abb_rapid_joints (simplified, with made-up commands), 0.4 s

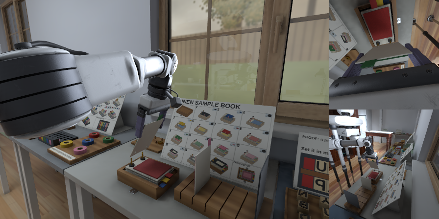R joints 88 99 -80 110 -62 91 -71, 621 -184 203, -2 28 -96, -100 -9 0, 100. Torso joints 605. Base. Camera 222 -593 392, 74 64 -21, 65 -76 -1
MoveAbsJ [88.4,99.3,-79.6,109.7,-62.3,91.4,-71.5], v10, fine, tool0;
g_MoveTo 99.7;
Set_torso [605.0];
Set_base [0.0,0.0,0.0];

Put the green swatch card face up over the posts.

MoveAbsJ [86.8,95.4,-83.9,113.1,-65.8,86.4,-68.8], v150, fine, tool0;
g_MoveTo 95.9;
Set_base [-0.1,0.0,0.0];
